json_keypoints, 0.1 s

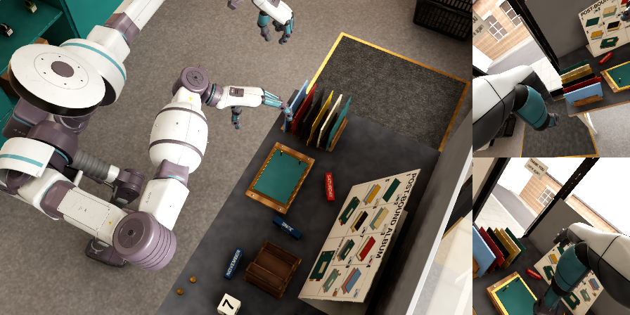R 696 122 1132, 46 -3 -89, 87 21 45, 119, tips 23 -23 146, 30 139 148, 6 140 150. L 665 437 1138, 4 -1 -100, -100 3 -4, 13, tips 22 -33 153, 24 -78 155, 9 -55 93. Base. Camera 845 -683 2372, -14 47 -87, 97 25 -1
{"right": {"points": [640.8, 125.8, 1238.7, 635.7, 107.2, 1101.4, 756.7, 136.5, 1163.2], "thumb": [23.1, -23.4, 146.3], "index": [29.9, 138.7, 148.1], "middle": [5.7, 139.5, 149.5]}, "left": {"points": [660.2, 438.6, 1257.6, 648.6, 437.3, 1137.0, 681.3, 436.4, 1138.3], "thumb": [21.6, -33.1, 153.3], "index": [23.6, -77.9, 154.8], "middle": [8.6, -54.5, 92.9]}, "base": [0.0, 0.0, 0.000]}

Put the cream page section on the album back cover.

{"right": {"points": [633.6, 126.5, 1238.0, 642.0, 106.4, 1101.0, 755.4, 141.0, 1173.4], "thumb": [21.9, -22.5, 146.2], "index": [29.8, 138.8, 147.6], "middle": [5.7, 140.3, 148.9]}, "left": {"points": [711.1, 420.9, 1249.4, 705.3, 418.9, 1128.8, 731.6, 418.2, 1130.5], "thumb": [22.1, -39.6, 152.3], "index": [24.6, -71.5, 153.3], "middle": [8.6, -54.5, 91.9]}}
